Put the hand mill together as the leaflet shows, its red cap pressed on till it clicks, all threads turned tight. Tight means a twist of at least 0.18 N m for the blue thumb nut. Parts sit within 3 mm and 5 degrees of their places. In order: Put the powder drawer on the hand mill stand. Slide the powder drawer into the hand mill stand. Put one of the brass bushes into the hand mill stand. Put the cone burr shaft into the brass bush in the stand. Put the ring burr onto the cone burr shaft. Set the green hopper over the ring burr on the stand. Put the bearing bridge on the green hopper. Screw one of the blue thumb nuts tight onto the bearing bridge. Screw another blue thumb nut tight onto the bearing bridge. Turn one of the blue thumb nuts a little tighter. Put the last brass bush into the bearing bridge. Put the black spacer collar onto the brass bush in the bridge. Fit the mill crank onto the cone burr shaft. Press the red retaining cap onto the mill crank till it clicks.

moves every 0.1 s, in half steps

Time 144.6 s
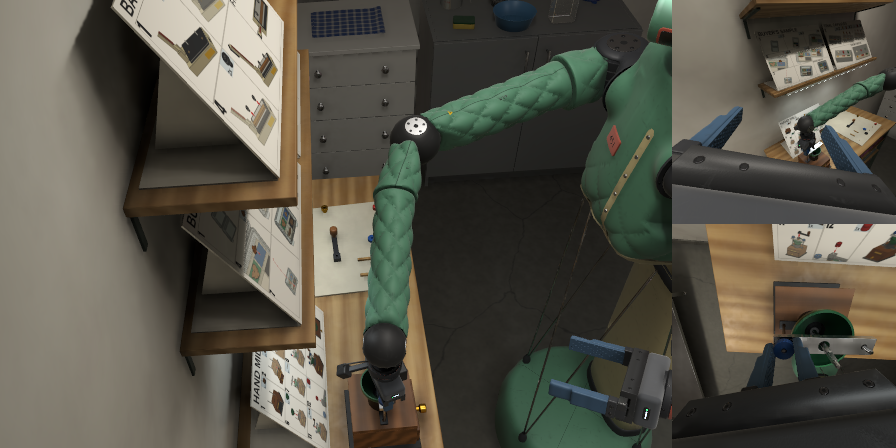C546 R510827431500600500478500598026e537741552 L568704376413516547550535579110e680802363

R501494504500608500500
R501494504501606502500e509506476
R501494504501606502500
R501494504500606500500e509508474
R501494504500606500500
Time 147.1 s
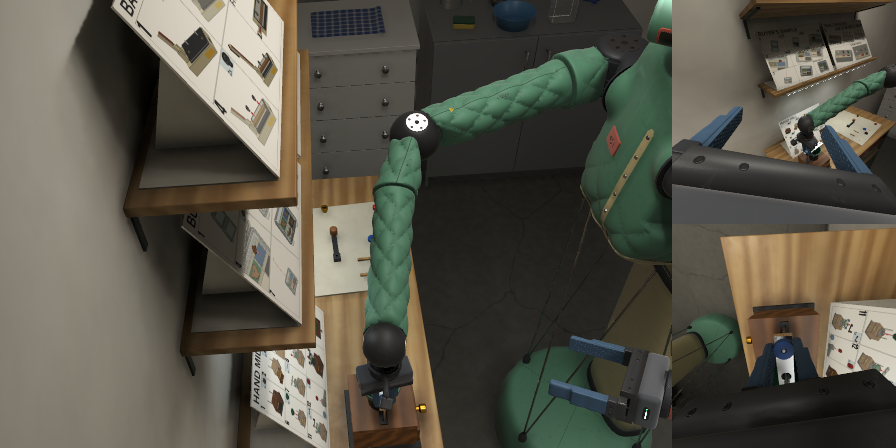C546 R510827431500600500403500478026e537737551 L568704376413516547550535579110e680802363

R503492503500500500500
hold
R503492503500500500510
R503492503500500500509
hold
hold
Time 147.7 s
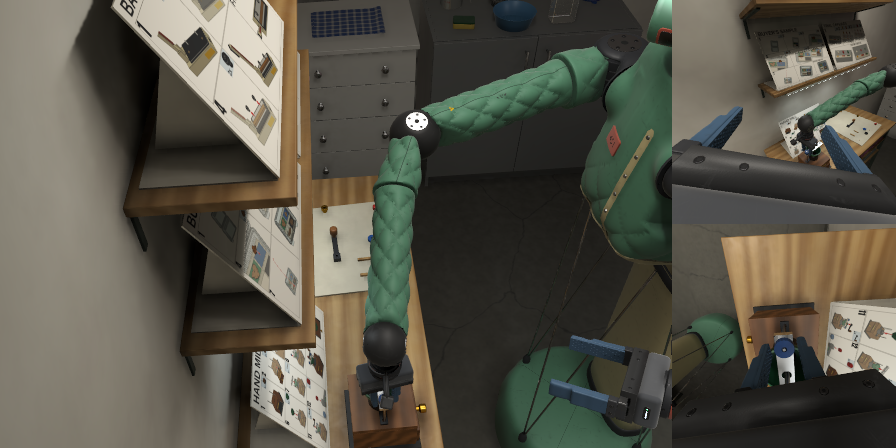C546 R510826431500600500402500478036e537736552 L569704376413516547550535579110e680802363

R501498502500492500500
R501500502500456500500
R503498501500416500500e509520482
R503496503500398500500
R503496503500394500500e509516482
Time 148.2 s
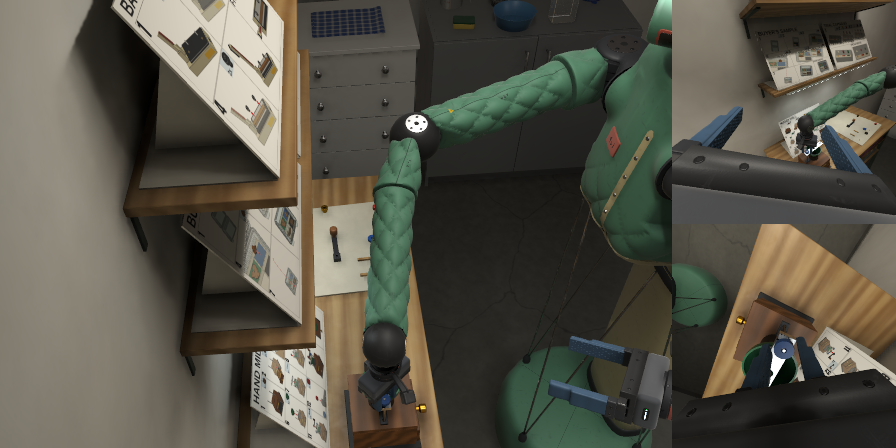C546 R510826430500600500434500425035e537738552 L568704375413516547550535579110e680802363

R503496503500394500500
R503496503500394500500e510514478
R501498504500392500500
R501498504500394500500e509514476
R503498503500394500500
